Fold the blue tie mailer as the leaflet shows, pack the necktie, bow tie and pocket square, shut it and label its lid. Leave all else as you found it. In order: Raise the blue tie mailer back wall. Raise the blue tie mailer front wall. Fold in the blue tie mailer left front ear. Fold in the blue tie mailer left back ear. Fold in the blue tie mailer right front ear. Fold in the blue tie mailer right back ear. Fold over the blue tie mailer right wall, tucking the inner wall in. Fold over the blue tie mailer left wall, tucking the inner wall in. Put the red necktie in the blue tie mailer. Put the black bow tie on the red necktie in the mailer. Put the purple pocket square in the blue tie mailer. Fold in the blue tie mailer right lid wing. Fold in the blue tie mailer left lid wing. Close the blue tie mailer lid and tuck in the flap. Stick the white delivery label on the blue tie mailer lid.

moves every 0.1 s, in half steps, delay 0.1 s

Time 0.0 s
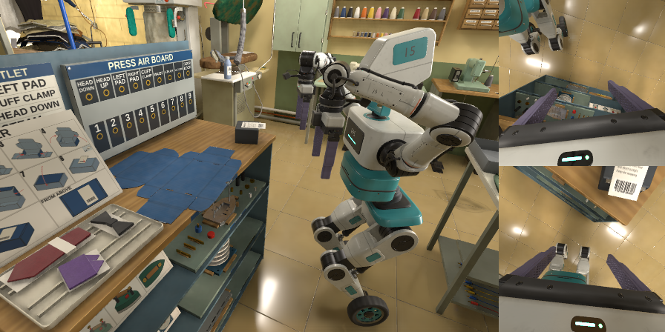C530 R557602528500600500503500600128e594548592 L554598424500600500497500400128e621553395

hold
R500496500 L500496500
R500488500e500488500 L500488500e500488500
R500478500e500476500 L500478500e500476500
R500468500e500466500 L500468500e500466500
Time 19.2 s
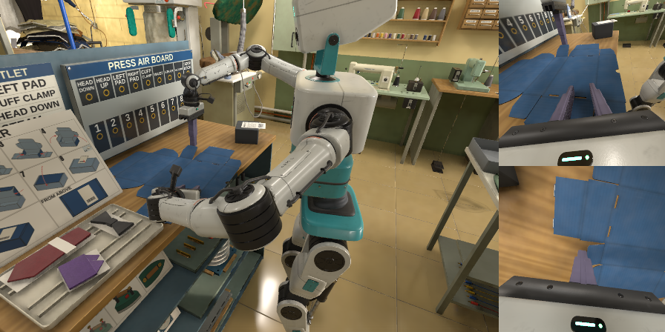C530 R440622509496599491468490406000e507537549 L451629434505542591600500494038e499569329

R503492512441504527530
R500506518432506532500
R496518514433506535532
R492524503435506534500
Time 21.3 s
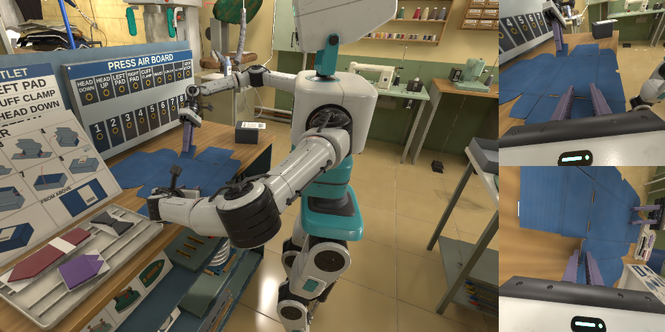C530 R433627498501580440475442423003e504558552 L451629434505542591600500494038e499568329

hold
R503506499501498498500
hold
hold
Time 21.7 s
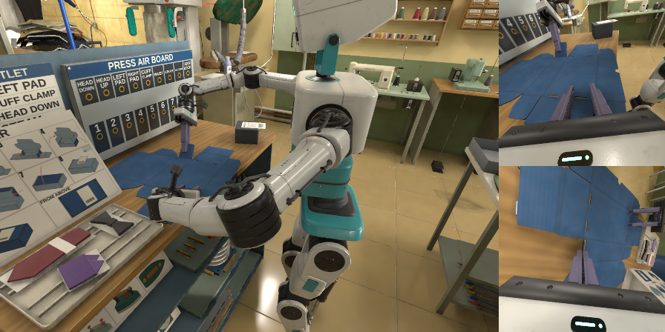C530 R433627498503581441474444421002e503558550 L451629434505542591600500494038e499568329

L501494498
R502506501 L503476499
R505506509499496497500 L506476512498496499500
R508506520501492498500 L511492523498494499500
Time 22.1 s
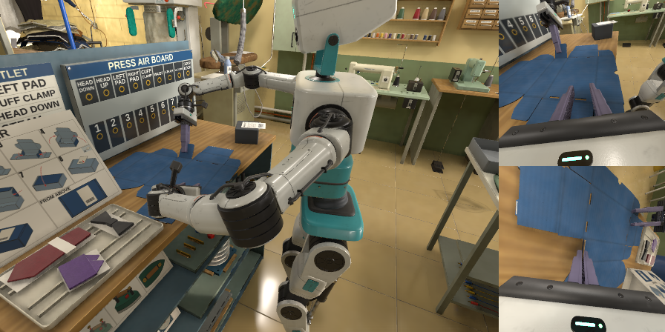C530 R433627498504581441474444421002e503558550 L452626434505543590600500495038e500567328

R508506526501492498500 L517498530500494500500
R507506528500494500500 L517500530500492500500
R508506526500494500500 L518502528500492500500
R507504528501494498500 L516500527500494500500
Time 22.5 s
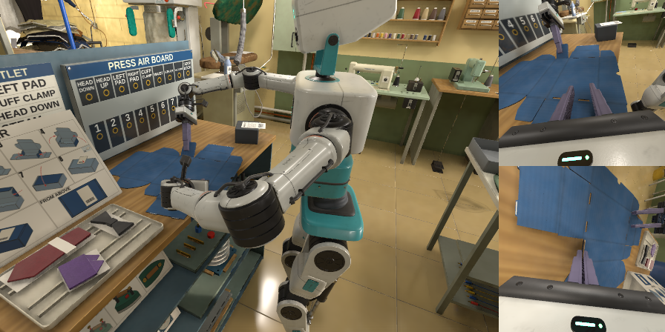C530 R434627504507580441480443420002e503559550 L456626442499543590600500501038e500567328

R505504527501494498500 L516502527500494500500
R506504525501494498500 L516502527500492500500
R506504516 L509510518
R504504506501498503500 L502518505
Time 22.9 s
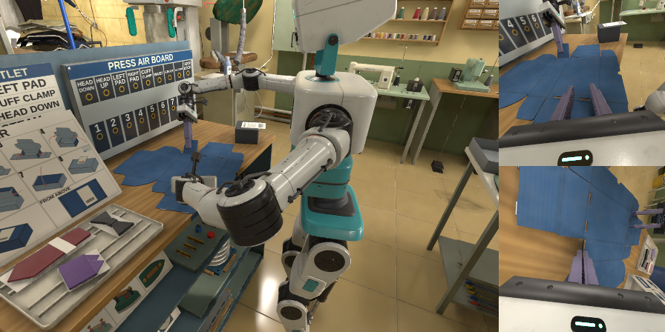C530 R435627508510580441482443419002e502560550 L459626447495544590600500505038e500566328

R503502504495498520500 L500520500
R507496503486498538500 L500516500
R509496504481496549500 L502510501
R509496504480492551500
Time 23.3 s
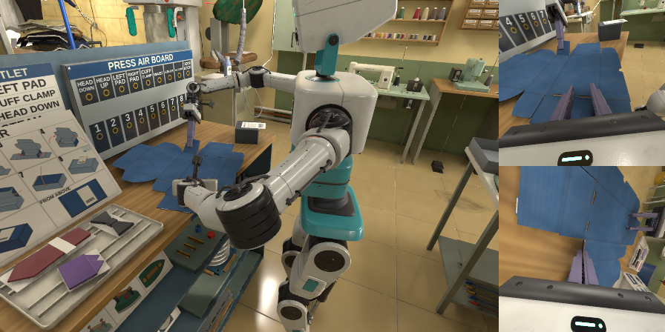C530 R437626509492575434499434425002e514560564 L459629447495543590600500505038e499569329

R508496502482490551500
R508498502485488550500
R508498502485486550500
R510500502485484550500
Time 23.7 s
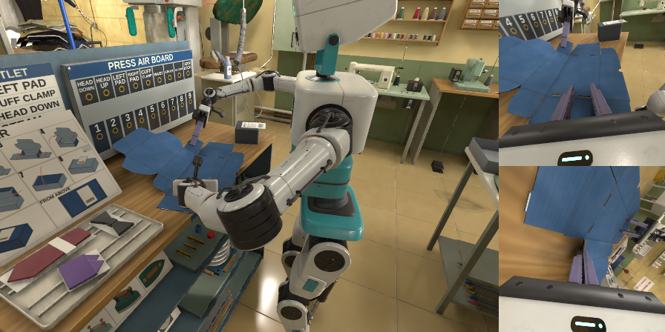C530 R438624509475560424527429435002e525566573 L459629447495543590600500505038e499569329

R511500501489482552500
R509500500491480551500
R509502500494478550500
R509502500496478551500
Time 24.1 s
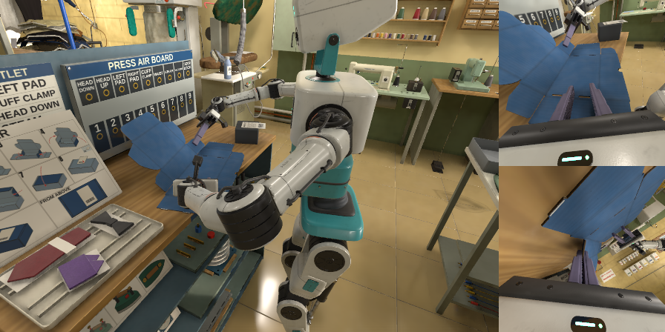C530 R440623510468540414561439449002e534576576 L459629447495543590600500505038e499569329

R512504499498476550500
R510504498501476549500
R510504498506474549500e484518486
R510506498507472550500e475514482
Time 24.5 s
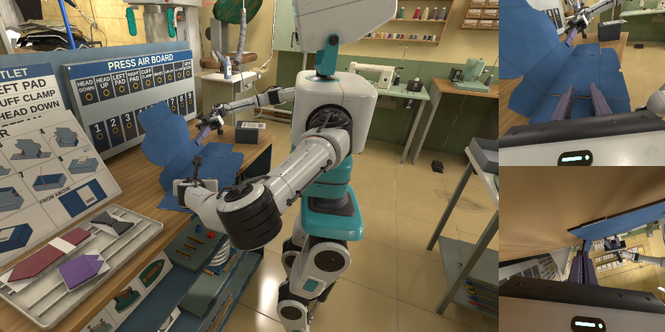C530 R443622509473524407589469466003e533585573 L459629447495543590600500505038e499569329

R508506497509470546500
R508506497512470545500
R506506496515470547500
R506506496516470545500
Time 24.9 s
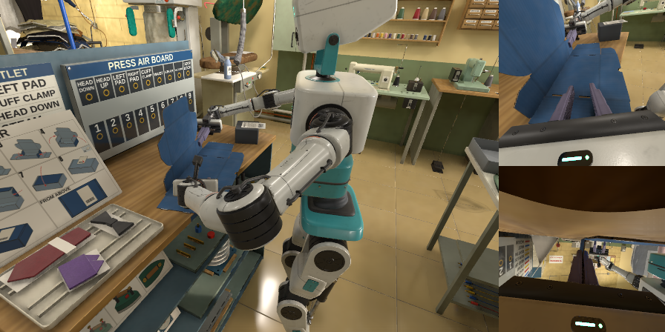C530 R445622509487521403599504488002e526588567 L459629447495543590600500506038e499569329

R506508496519470544500
R508508497521472543500
R508508497523476544500
R509508495524478547500
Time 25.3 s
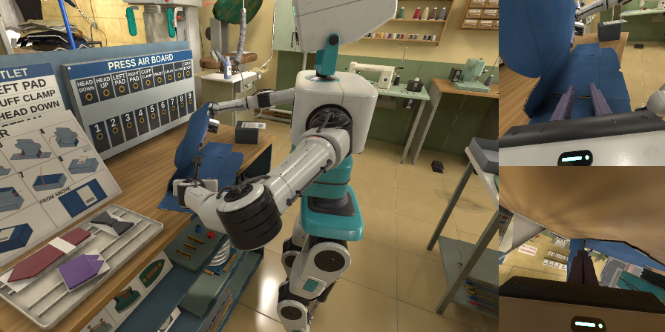C530 R447622508499530405593536511002e520586564 L459629447495543590600500506038e499569329

R509510495526482548500
R509510495526486548500
R509512495523488549500e539482534
R509512495522492546500
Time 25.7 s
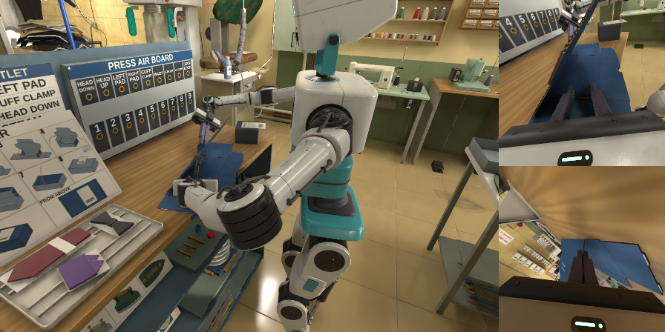C530 R450623508497545411571563530002e526582570 L459629447495543590600500505038e499569329

R506510496517496530500
R501506498506498510500
R494504499495504487500
R488500501488508465500
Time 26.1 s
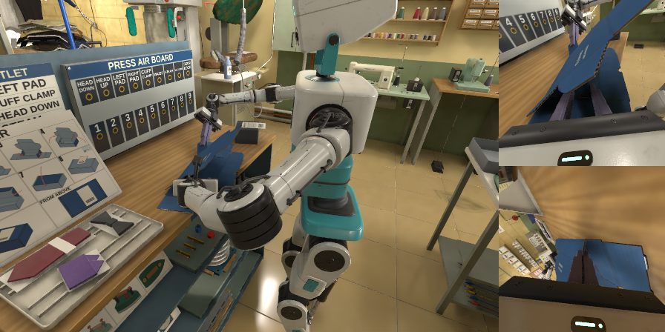C530 R451624507494548413566567533002e529582572 L459629447495543590600500505038e499569329

R486500502483510457500
R486500502481512456500
R488502503480516457500
R488502503480518457500
